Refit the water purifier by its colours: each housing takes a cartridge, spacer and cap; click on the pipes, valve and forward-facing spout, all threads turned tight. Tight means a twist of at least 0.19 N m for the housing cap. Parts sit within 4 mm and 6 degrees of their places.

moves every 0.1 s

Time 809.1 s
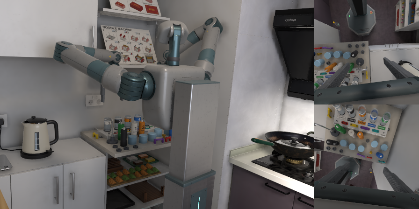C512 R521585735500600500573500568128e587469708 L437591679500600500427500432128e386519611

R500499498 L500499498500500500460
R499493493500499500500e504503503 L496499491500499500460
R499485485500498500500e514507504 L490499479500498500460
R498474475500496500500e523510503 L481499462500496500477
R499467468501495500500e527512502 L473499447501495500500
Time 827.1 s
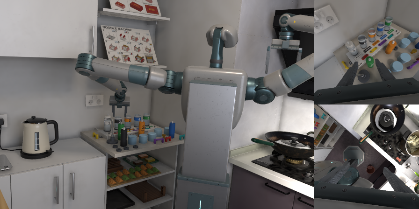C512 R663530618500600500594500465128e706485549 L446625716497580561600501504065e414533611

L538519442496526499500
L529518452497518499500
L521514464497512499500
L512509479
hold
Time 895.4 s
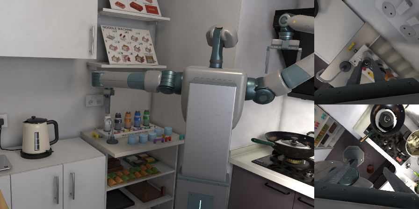C512 R663530618500600500594500465128e706485549 L418628752500600500501500600032e420557667

hold
hold
hold
L501502499
L501506499
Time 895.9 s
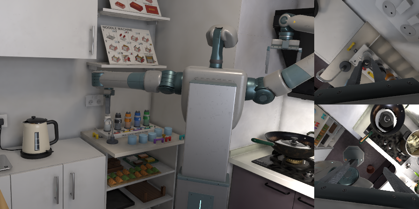C512 R663530618500600500594500465128e706485549 L419628751500600500501500600032e420557666

L501511499
L500513499
L500514499
L500516498
L500518498
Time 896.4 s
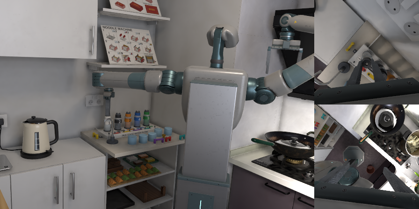C512 R664530618500600500594500465128e706485549 L419632751500600501501499600032e420558667

L500517499
L500514498
L500512498
L500506498
L500500498
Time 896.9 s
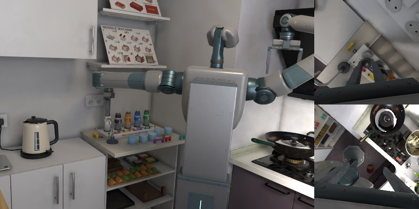C512 R664531618500600500594500465128e706485549 L419633752500600501501499600032e421558667

L500499498
L500498498
hold
hold
hold
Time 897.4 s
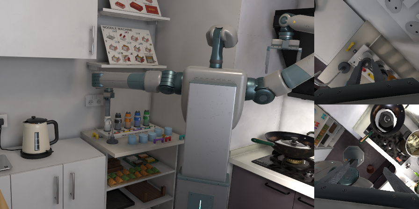C512 R663530618500600500594500465128e706485549 L418633751500600500501500600032e420558667

hold
hold
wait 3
L501496498500500501514
L501494498
L503485496
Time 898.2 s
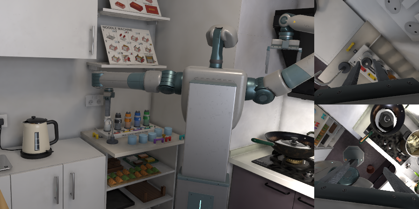C512 R663530618500600500594500465128e706486549 L419632751500600500501500600046e420557666

L508478493
L519481483
L532492473500499499532
L543507463
L551518459
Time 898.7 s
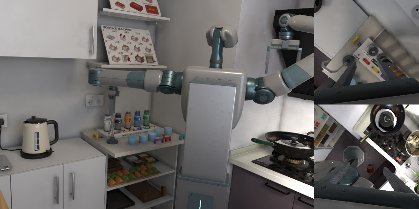C512 R663530618500600500594500465128e706485549 L430628742500600500500500600078e417553659

L556526457
L557531458
L557533458
L555533458
L553532458500501499500
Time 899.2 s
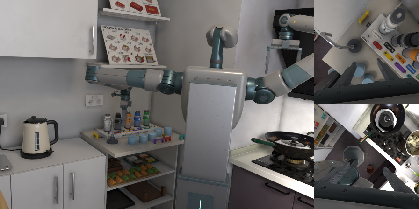C512 R663530618500600500594500465128e706485549 L451641725499600500500500600078e415549652

L550529461
L541523467
L531517476
L518509486
hold
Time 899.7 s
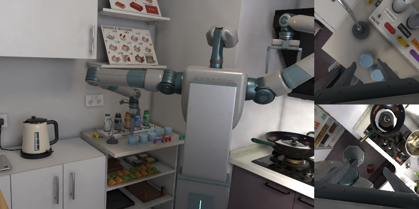C512 R663530618500600500594500465128e706485549 L468651712500600500501500600078e415552653

L502500498
hold
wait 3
L499500499
hold
hold
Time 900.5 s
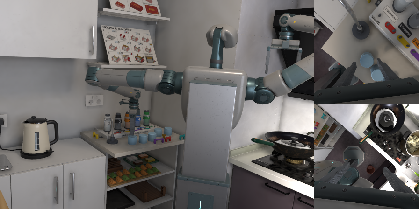C512 R663530618500600500594500465128e706485549 L468651712500600500501500600078e415552653

hold
L501514500
L501529500
L501539500
L500538499
